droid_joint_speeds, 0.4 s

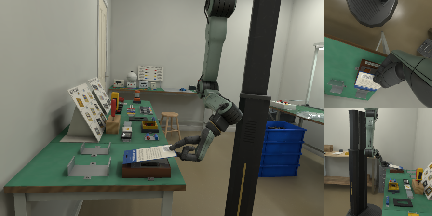R joints -116 -15 102 -44 -86 -72, 151 313 83, 94 30 -18, -24 15 -96, 0, tips 20 49 148, 23 63 149, 8 54 75, -14 51 67. Torso joints 809. Base. Camera -103 1101 410, 36 -91 -19, -92 -38 6

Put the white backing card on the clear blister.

[-0.03, 0.01, -0.14, -0.04, 0.09, 0.09, 1.00, 0.000, 0.000, 0.000, 0.000, 0.000, 0.000, 0.000, 0.000, 0.000, 0.000, 0.000, 0.000, 0.000, 0.000, 0.000, 0.000]
